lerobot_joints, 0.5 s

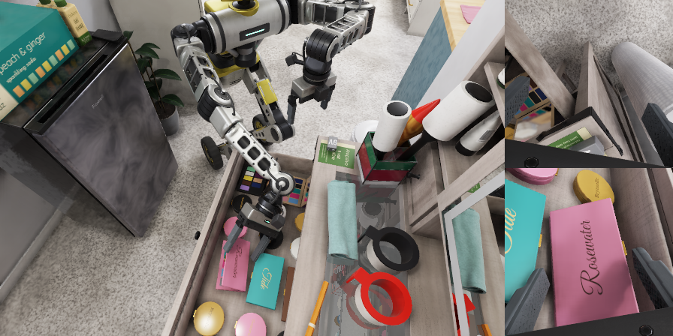R joints 88 11 -122 29 58 -74 -131, 686 -377 685, 32 -79 -53, -42 -62 67, 82. L joints 106 4 -84 69 -78 102 -113, 465 -27 826, 0 0 -100, 0 100 0, 110. Torso joints 137. Camera 895 -458 1397, -49 28 -83, 50 86 -1
{"right_j1.pos": 87.9, "right_j2.pos": 11.1, "right_j3.pos": -122.3, "right_j4.pos": 28.8, "right_j5.pos": 57.5, "right_j6.pos": -74.2, "right_j7.pos": -131.1, "right_grip.pos": 74, "left_j1.pos": 105.5, "left_j2.pos": 4.3, "left_j3.pos": -84.5, "left_j4.pos": 69.2, "left_j5.pos": -77.6, "left_j6.pos": 101.5, "left_j7.pos": -113.0, "left_grip.pos": 100, "t1.pos": 137.0}

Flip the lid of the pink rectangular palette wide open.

{"right_j1.pos": 91.3, "right_j2.pos": 19.9, "right_j3.pos": -115.8, "right_j4.pos": 40.1, "right_j5.pos": 62.7, "right_j6.pos": -74.0, "right_j7.pos": -126.7, "right_grip.pos": 74, "left_j1.pos": 105.5, "left_j2.pos": 4.2, "left_j3.pos": -84.5, "left_j4.pos": 69.2, "left_j5.pos": -77.6, "left_j6.pos": 101.5, "left_j7.pos": -113.0, "left_grip.pos": 100, "t1.pos": 136.9}
